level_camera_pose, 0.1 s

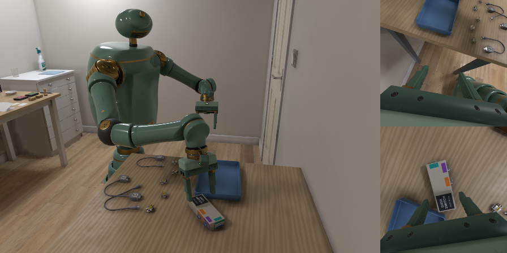R 31 495 690, 10 98 -19, -89 0 -45, 72. L 74 458 1181, -6 79 -61, -100 0 10, 72. Camera 559, 0 36 93, 100 1 0
R508624423510598481411500455072 L518615545494579439400500510072

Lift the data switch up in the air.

R508629421510598481411500454072 L518615545494579438400500510072
